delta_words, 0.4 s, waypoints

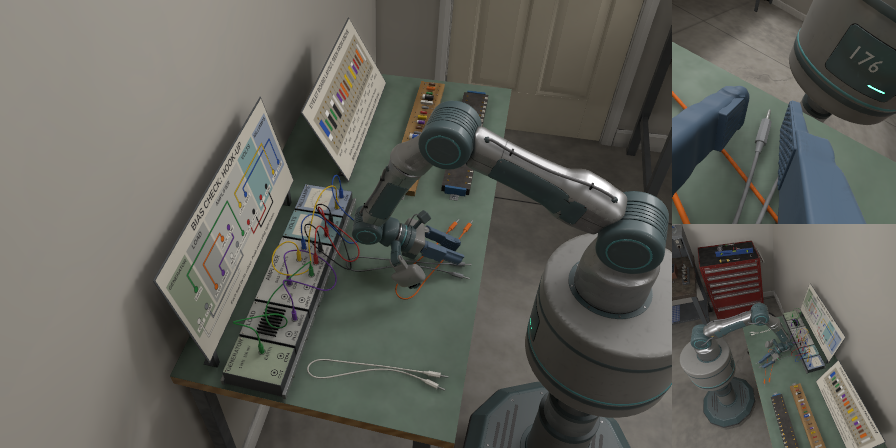R 242 1281 1063, 90 43 -9, -5 -9 -99, 32. Base. Camera 1328, -4 73 68, 100 5 0

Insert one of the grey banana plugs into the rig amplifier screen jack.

R left 3 down 1 away 4 tipnear 3 tipright 1
